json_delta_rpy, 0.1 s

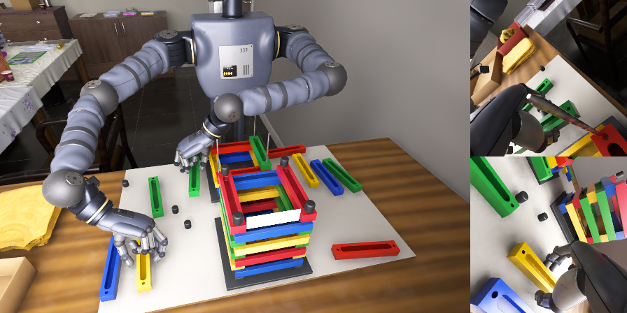R 692 -331 28, 41 4 -91, -9 100 0, 41, tips 15 18 124, 24 74 126, 7 75 125, -10 40 66, -21 39 59. L 448 -195 67, 0 0 -100, 8 100 0, 23, tips 15 -29 124, 24 -66 125, 7 -66 125, -10 -40 62, -21 -39 56. Base. Camera 1057 -193 564, -78 15 -61, 20 98 0

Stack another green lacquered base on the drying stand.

{"left": {"position": {"x": -0.8, "y": 1.2, "z": 21.2}, "rotation": {"roll": -0.3, "pitch": -0.1, "yaw": 0.8}, "grip": 0.08, "ring": {"ring_x": 0.0, "ring_y": 0.0, "ring_z": -1.2}, "little": {"little_x": -0.5, "little_y": 0.1, "little_z": -1.5}}}
